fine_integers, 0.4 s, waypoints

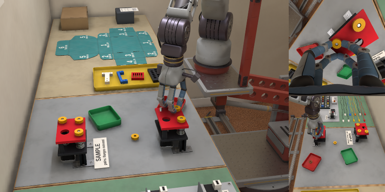R 600 452 916, -1 -1 -100, 66 75 -1, 19, tips 18 -17 146, 18 17 146, -18 6 142, -18 -4 142. Camera 839 1392 1502, -14 -86 -50, -99 16 0
60027,45206,91650,-11120,-29339,159,1865,1789,-1727,14639,1842,1739,14648,-1842,600,14218,-1842,-435,14181

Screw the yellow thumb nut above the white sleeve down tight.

59251,44710,91706,-18366,-25497,123,311,1889,677,13540,1842,-1485,13006,-1842,-1141,13232,-1842,1281,13189
